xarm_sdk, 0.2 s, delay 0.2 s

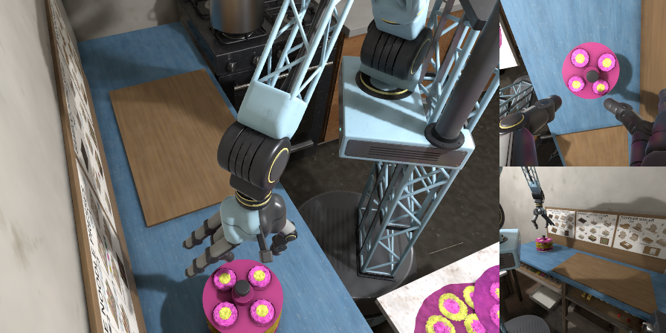R 350 546 274, 1 1 -100, 95 31 1, 71, tips 0 -48 176, 30 122 159, 0 47 178, -30 123 159. Base. Camera 294 915 947, 11 -66 -75, -99 -15 -1
arm.set_servo_cartesian([350.2, 545.9, 274.3, 179.3, -0.4, 108.3])
arm.set_gripper_position(398)
arm.move_thumb(0.0, -48.0, 175.8)
arm.move_index(30.3, 122.1, 159.1)
arm.move_middle(0.0, 46.7, 177.9)
arm.move_ring(-30.3, 122.9, 158.7)
base.move(0.0, 0.0, 0.0)

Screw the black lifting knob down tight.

arm.set_servo_cartesian([315.6, 480.2, 315.0, 179.6, -0.1, 108.3])
arm.set_gripper_position(417)
arm.move_thumb(0.0, -49.8, 175.7)
arm.move_index(30.3, 124.2, 157.6)
arm.move_middle(0.0, 47.9, 177.9)
arm.move_ring(-30.3, 125.6, 155.9)
base.move(0.0, 0.1, 0.0)
